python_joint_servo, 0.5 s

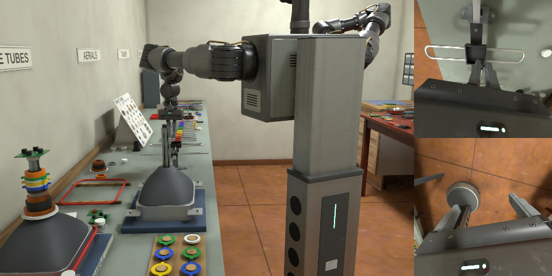R joints 137 52 -128 132 -73 20 157, 397 -357 313, 0 -1 -100, 11 -99 1, 110. L joints 94 28 -112 72 -72 10 104, 611 297 137, -1 0 -100, 51 86 -1, 12. Torso joints 753. Base. Camera -1028 754 516, 91 -35 -23, -36 -93 -2
right.servo_j([2.386, 0.912, -2.240, 2.300, -1.275, 0.354, 2.732])
right.gripper.move(0.110)
left.servo_j([1.636, 0.487, -1.957, 1.252, -1.257, 0.171, 1.818])
left.gripper.move(0.012)
torso.move(0.753)
base.move(0.000, 0.000, 0.000)

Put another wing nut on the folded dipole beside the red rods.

right.servo_j([2.376, 0.911, -2.243, 2.301, -1.270, 0.342, 2.735])
left.servo_j([1.597, 0.317, -2.020, 0.991, -1.214, 0.262, 1.924])
left.gripper.move(0.000)
torso.move(0.757)
